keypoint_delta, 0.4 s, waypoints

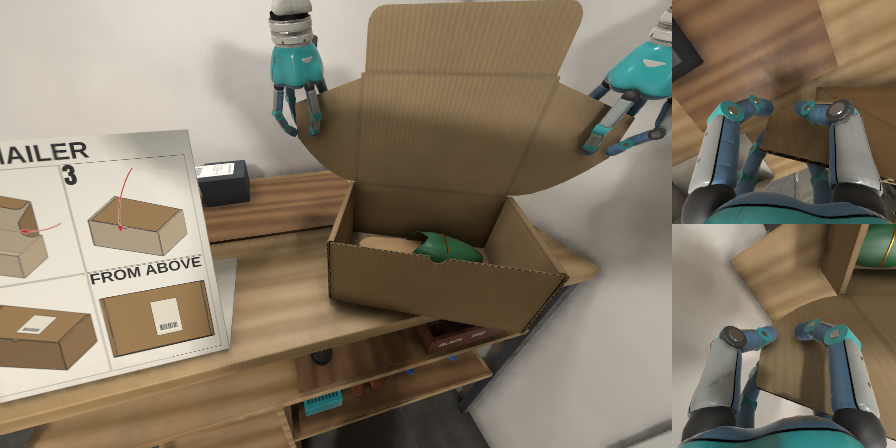R 403 122 380, 4 98 20, -55 -14 82, 29, tips 0 -19 123, 23 0 123, 0 23 123, -23 0 123. L -56 122 475, 5 98 21, 84 -15 53, 33, tips 0 23 123, 23 0 123, 0 -24 123, -23 0 123. Base. Head 24 36. Camera 1153, 0 59 81, 100 0 0

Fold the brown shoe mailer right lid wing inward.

R499499501494499509509503489t500508500i494500500m500494500r506500500 L499500500493502494511499506t500494500i494500500m500506500r507500500 B500500500
